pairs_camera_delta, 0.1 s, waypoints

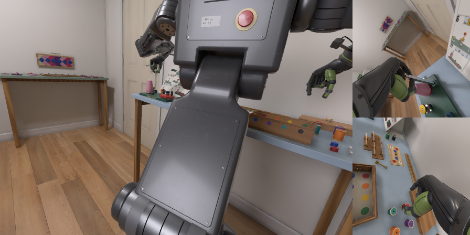R 576 -98 656, -9 95 28, -11 -29 95, 33, tips 16 14 124, 15 80 125, 6 44 74, -10 40 66, -21 40 59. L -160 -330 1211, -26 95 19, 71 32 -63, 0, tips 18 -35 106, 19 -55 108, 7 -44 63, -10 -43 56, -22 -42 51. Base. Camera 1005, 9 -95 -28

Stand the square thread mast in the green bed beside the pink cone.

R: position x=+0 y=+0 z=+0 rotation rx=+0.1 ry=-0.3 rz=-0.2 grip=+1 thumb thumb_x=+0 thumb_y=+0 thumb_z=+0 index index_x=+0 index_y=+0 index_z=+0 middle middle_x=+0 middle_y=+0 middle_z=-1 ring ring_x=+0 ring_y=+1 ring_z=-1 little little_x=+0 little_y=+0 little_z=+0 | L: position x=+0 y=+1 z=+0 rotation rx=-0.2 ry=+0.4 rz=+0.2 grip=+1 thumb thumb_x=+1 thumb_y=-8 thumb_z=-3 index index_x=+1 index_y=+8 index_z=-5 middle middle_x=+0 middle_y=+0 middle_z=+0 ring ring_x=+0 ring_y=+0 ring_z=+0 little little_x=+0 little_y=+0 little_z=+0 | base forward=+0 left=+0 turn_left=+0.0
